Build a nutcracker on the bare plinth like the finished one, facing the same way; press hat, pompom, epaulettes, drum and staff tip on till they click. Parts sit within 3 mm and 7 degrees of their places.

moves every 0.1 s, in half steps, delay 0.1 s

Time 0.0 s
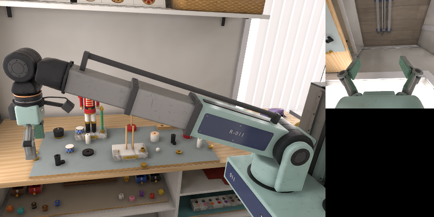C523 R420594407500600500523500403096e444544410

hold
R499502504
R496508514500502500500
R492518532500504500500
R486532553500506500460
R477546579500510500460
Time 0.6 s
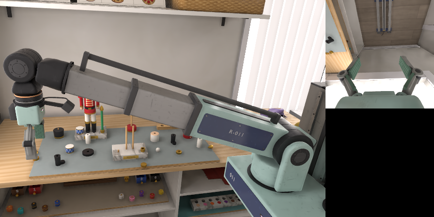C523 R420595409500600500522500402096e444545412

R471560604500516500460
R466570622500520500500
R464578634500524500460
R464582640500528500480
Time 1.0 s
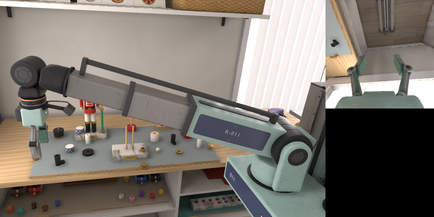C523 R416603423500600500515500401059e440552424

R462582641500532500500
R462582643502534499500
R461582643503534501500
R461582643503534501500
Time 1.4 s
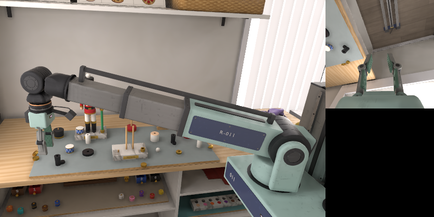C523 R410616445500600499499499400040e434563443

R462584643501532502500
R462582643500532500500
R462584643500530500500
R463582638500528500500
